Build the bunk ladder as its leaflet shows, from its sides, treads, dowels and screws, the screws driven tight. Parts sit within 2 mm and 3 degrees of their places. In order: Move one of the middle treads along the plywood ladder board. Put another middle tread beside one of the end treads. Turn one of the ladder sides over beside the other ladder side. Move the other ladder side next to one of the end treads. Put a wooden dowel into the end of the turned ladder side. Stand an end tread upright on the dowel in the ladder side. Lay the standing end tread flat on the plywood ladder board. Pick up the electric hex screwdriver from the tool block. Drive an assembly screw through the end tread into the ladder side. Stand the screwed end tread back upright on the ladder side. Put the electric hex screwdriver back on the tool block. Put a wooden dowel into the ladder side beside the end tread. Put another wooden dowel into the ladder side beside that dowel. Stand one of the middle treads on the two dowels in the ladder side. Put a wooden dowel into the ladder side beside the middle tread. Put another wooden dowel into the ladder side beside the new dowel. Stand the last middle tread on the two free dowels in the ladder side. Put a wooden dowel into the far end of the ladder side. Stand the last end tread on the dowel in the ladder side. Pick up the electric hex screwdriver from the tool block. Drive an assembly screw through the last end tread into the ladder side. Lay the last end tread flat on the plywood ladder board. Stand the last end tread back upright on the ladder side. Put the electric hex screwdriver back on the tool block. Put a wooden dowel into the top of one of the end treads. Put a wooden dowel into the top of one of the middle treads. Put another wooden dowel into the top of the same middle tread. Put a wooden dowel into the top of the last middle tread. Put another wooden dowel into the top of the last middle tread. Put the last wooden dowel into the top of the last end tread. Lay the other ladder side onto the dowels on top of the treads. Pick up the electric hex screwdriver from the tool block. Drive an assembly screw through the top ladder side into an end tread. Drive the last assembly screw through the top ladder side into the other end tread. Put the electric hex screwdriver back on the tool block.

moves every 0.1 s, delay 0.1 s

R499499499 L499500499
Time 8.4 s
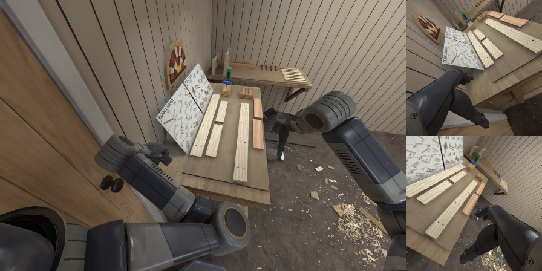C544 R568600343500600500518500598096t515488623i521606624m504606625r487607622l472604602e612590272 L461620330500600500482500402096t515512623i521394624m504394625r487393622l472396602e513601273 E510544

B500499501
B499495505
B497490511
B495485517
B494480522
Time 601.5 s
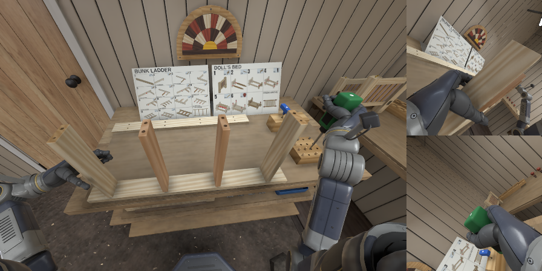C546 R599564350488494599599488511000t519535624i521548614m504535605r490537608l476553605e570637255 L414603313599508486485512402096t515508624i521395625m504399625r488398621l472400605e409628242 E496545

L473497505501500504500
L476496507501499507500
L479497509501498512500
L481498510501498516500e477479505
L481499508502498518500
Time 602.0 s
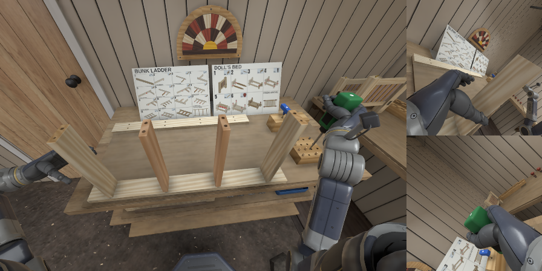C546 R599564350488494599599488511000t519535624i521548614m504535605r490537608l476553605e571637255 L401602317597521488485511402094t515508624i521398626m504399625r488398621l472400605e397618247 E496545

L479500505502498519500
L477502503502498519500
L475503501502499518500
L474503499502499518500
L474503497503500519500
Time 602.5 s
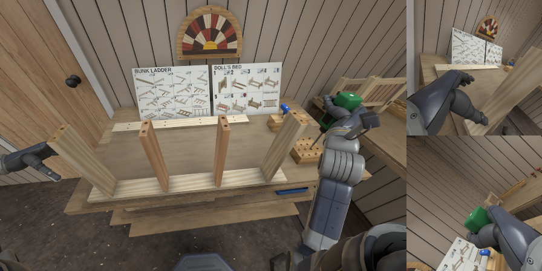C546 R599564350488494599599488511000t519535624i521548614m504535605r490537608l476553605e571637255 L387605320584553491484509402094t515508624i521398626m504399625r488398621l472400605e388608248 E496545

L474504496503500519500
L475503495502500519500
L476502494502500518500e490485493
L477502495502500518500
L479501494502500519500
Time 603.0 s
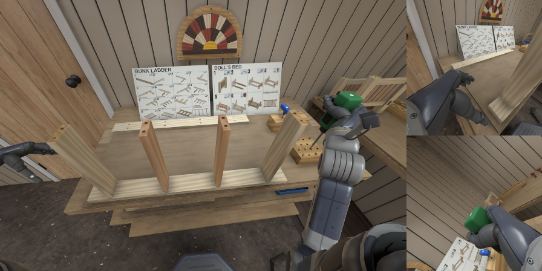C546 R599564350488494599599488511000t519535624i521548614m504535605r490537608l476553605e571637255 L372608318561579494481507402094t515508624i521398626m504399625r488398621l472400605e383600245 E496545

L481500495503501519500
L484500495503501519500
L486499495502501519500
L489498496502501519500
L491498497502500518500
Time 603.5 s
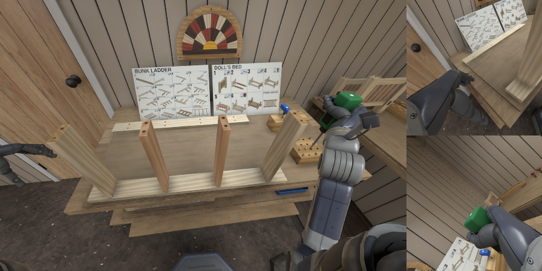C546 R599564350488494599599488511000t519535624i521548614m504535605r490537608l476553605e571637255 L362609316529596497478504403094t515508624i521398626m504399625r488398621l472400605e381598241 E496545

L494499497502500517500
L497500498502500516500e501503489
L499500499502500512500
L500500498501500508500
hold
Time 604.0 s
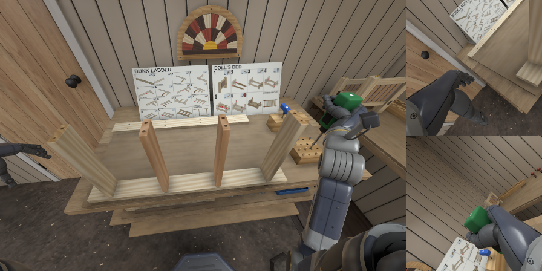C546 R599564350488494599599488511000t519535624i521548614m504535605r490537608l476553605e571637255 L358609315502600500477501403094t515508624i521398626m504399625r488398621l472400605e382599236 E496545

hold
hold
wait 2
L501498499
hold
hold
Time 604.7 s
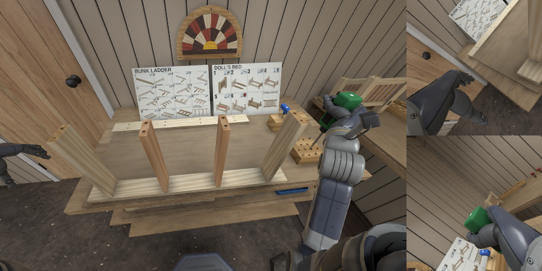C546 R599564350488494599599488511000t519535624i521548614m504535605r490537608l476553605e571637255 L358609315500600500477500403094t515508624i521398626m504399625r488398621l472400605e382599236 E496545

L501499499
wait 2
R501495499e501495500 L501495499e500495500
R501487499e501487500 L501487499e500487500
R501479498e501480501 L500479499e500480501
R501474498e504477504 L500474499e499477501
R500472499e506476506 L501472499e498475502
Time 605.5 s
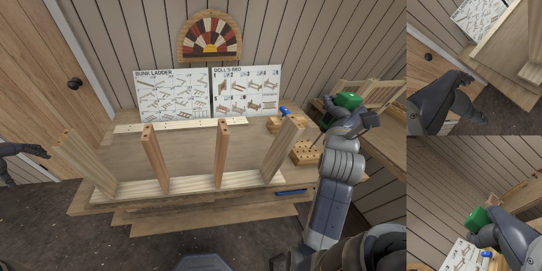C546 R600563350488493599599488511000t519535624i521548614m504535605r490537608l476553605e571635255 L358609315500600500477500403094t515508624i521398626m504399625r488398621l472400605e382598236 E496545

R500475499e504477503 L501475499e499477501
R501477499e502478501 L501477499e500478501
R501479499e500479500 L501479499e500479500
R501479499e500479500 L501479499e500479500
R501483499e496481496 L500483498e501482500
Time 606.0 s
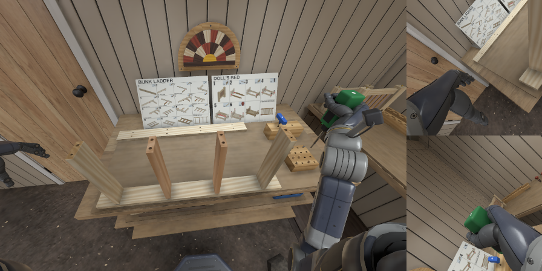C546 R599562350488494599599488511000t519535624i521548614m504535605r490537608l476553605e572635256 L358608315500600500477500403094t515508624i521398626m504399625r488398621l472400605e381597236 E496545

R501491498e495488495 L500491499e502489500
hold
hold
hold
hold
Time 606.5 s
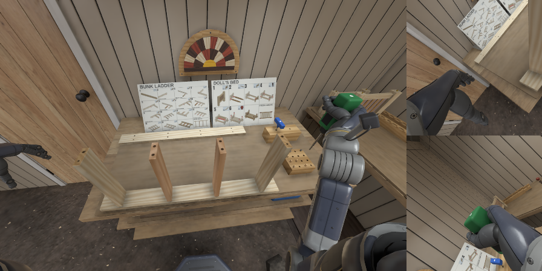C546 R600564350488494599599488511000t519535624i521548614m504535605r490537608l476553605e570637254 L358609316500600500477500403094t515508624i521398626m504399625r488398621l472400605e382600236 E496545

R503501505499499500500 L501498498
R506505513499498500500
R511512524500496500500
R515518534500495500500
R517520540500495500500
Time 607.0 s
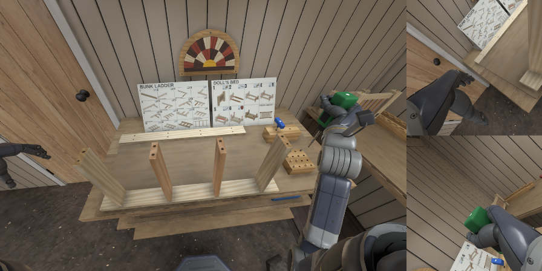C546 R602568359484494598598488515000t519535624i521548614m504535605r490537608l476553605e573636257 L358609315500600500477500403094t515508624i521398626m504399625r488398621l472400605e382600236 E496545

R516520541499494500500
R516520541499495500500e520490514
R517520540500495500500e520489515
R517520541500495500500e519487518
R516520541500496500500e519485520
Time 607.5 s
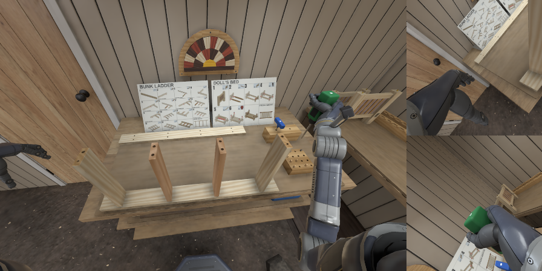C546 R611579381474494596596488525000t519535624i521548614m504535605r490537608l476553605e583630264 L358609315500600500477500403094t515508624i521398626m504399625r488398621l472400605e382600236 E496545

R515520542500496500500
R515520542499496500500
R515520542499496500500
R515519541499496500500
R515519540499497500500
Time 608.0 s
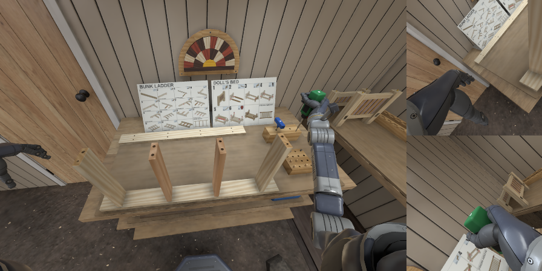C546 R619591405466494594594488533000t519535624i521548614m504535605r490537608l476553605e593618278 L358609315500600500477500403094t515508624i521398626m504399625r488398621l472400605e382600236 E496545

R515517536499498500500
R510511526499498500500
R506505515
R503501506
hold
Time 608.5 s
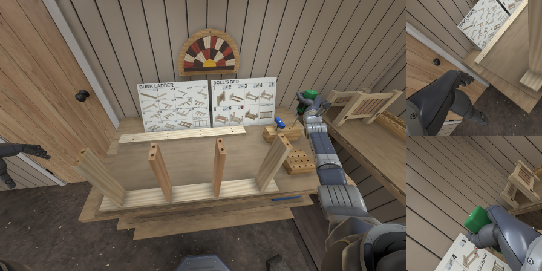C546 R624599419462494592592488537000t519535624i521548614m504535605r490537608l476553605e595607289 L358609315500600500477500403094t515508624i521398626m504399625r488398621l472400605e382600235 E496545

hold
hold
hold
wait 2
R498498499
hold
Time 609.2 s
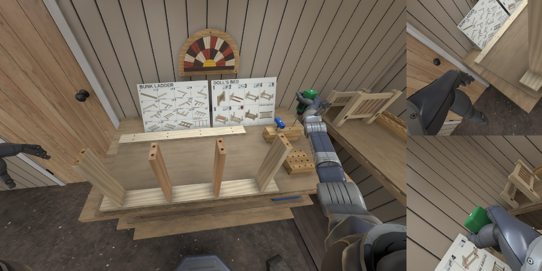C546 R624599420463494593592488536000t519535624i521548614m504535605r490537608l476553605e595607289 L358609315500600500477500403094t515508624i521398626m504399625r488398621l472400605e382600236 E496545

hold
hold
R500504499502500499500
R500510499503500499500
R499511499502500499500
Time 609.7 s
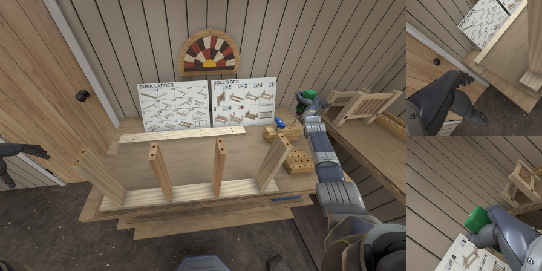C546 R624600420463493592592487536000t519535624i521548614m504535605r490537608l476553605e594607291 L358609315500600500477500403094t515508624i521398626m504399625r488398621l472400605e382600236 E496545

R500507499
R500506499
R500506498
R500506498
R500506499
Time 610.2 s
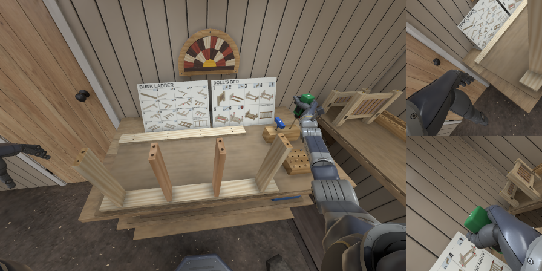C546 R624605420463491592592486536000t519535624i521548614m504535605r490537608l476553605e592607292 L358609315500600500477500403094t515508624i521398626m504399625r488398621l472400605e382600236 E496545

hold
R500500498
R500498498
hold
hold
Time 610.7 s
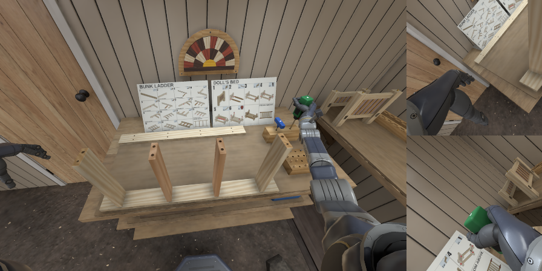C546 R624607420463491592592486536000t519535624i521548614m504535605r490537608l476553605e592607292 L358609315500600500477500403094t515508624i521398626m504399625r488398621l472400605e382600236 E496545

hold
R500503499
R500509499
R500515498
R500519499
R501523498499500501500
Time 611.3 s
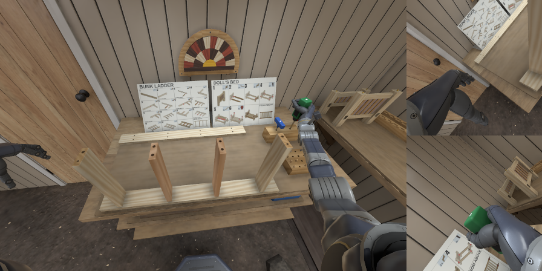C546 R624610421462491592592485536000t519535624i521548614m504535605r489537608l476552605e591605295 L358609315500600500477500403094t515508624i521398626m504399625r488398621l472400605e382600236 E496545

R501530498
R501513500
R500503498
hold
R499497496
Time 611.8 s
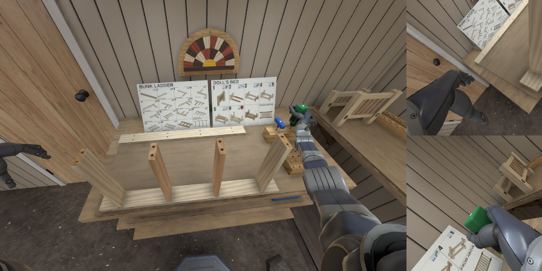C546 R624619420463491592592487536000t519535624i521548614m504535605r490537608l475552605e587602298 L358609315500600500477500403094t515508624i521398626m504399625r488398621l472400605e382599235 E496545

hold
hold
hold
hold
Rt498516495i499489493r500496497l501497499
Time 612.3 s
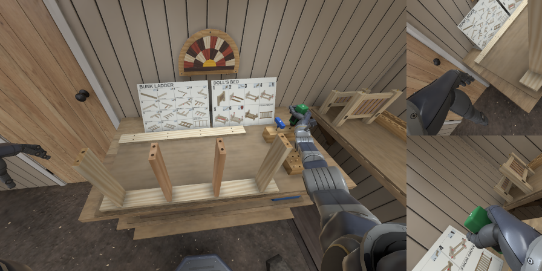C546 R624619420462491592592486536000t519535624i521548614m504535605r490537608l476552605e587602299 L358609315500600500477500403094t515508624i521398626m504399625r488398621l472400605e382600235 E496545

Rt498509498i499494497m500499499r500497498l501498499
Rt500499500i500500501m500501500r500501500l500501500
Rt500498500i500501500r500501500l500501500
Rt500497500i501502500m500502501r500502500l500502500
Rt499498500i501502500m500503501r500503501l500503500
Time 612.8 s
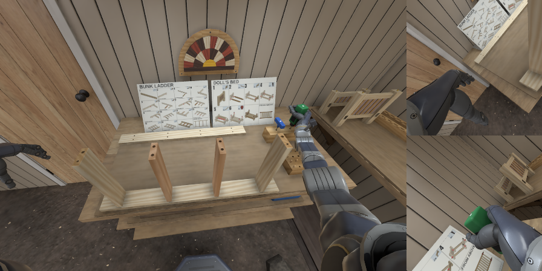C546 R624619420462491592592486536000t520532624i521551615m504537605r490539609l475554605e587602299 L358609315500600500477500403094t515508624i521398626m504399625r488398621l472400605e382600235 E496545

Rt498489500i501512506m501516509r501514506l500509502
Rt496480500i501528510m501533515r501531510l499525504
Rt496470499i502547508m500539515r500546510l499538501
Rt497470498i500544502m499539509r498543507l499530499
Rt499474498i499526499m499538505r498530504l499523494
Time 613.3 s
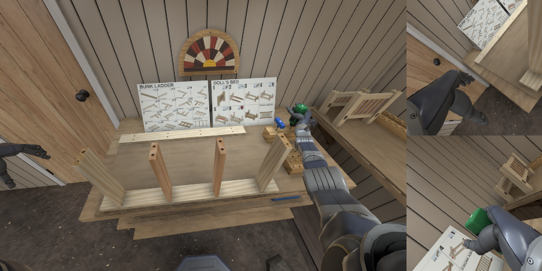C546 R624618420462491592592486536058t516507625i523589626m505573622r490577621l473587609e588602299 L358609315500600500477500403094t515508624i521398626m504399625r488398621l472400605e382600236 E496545

R501501496t503486499i498508499r498518500l499513494
R503501492t502493500i499499501l499508496
R507501484t499499500i499500500m499506500r499508499l500504498
R511502475t498500500i500501500
R513502468
